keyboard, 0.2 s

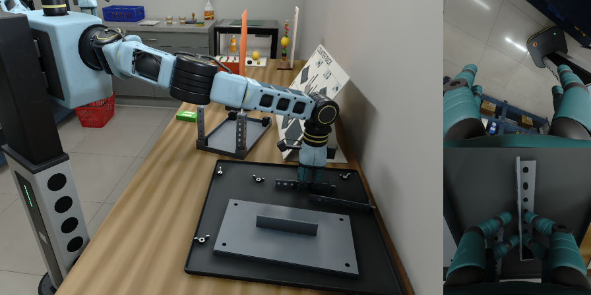R 231 521 725, -1 100 0, 18 0 98, 15, tips 19 -15 131, 19 16 131, -19 11 130, -19 -2 127. L -510 231 1367, 0 100 0, 37 0 -93, 112, tips 19 66 131, 19 -66 131, -19 -66 131, -19 66 131. Base. Camera 1404, 0 49 87, 100 0 0

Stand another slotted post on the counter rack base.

R> a6 r19 w1 i1 j3 x1
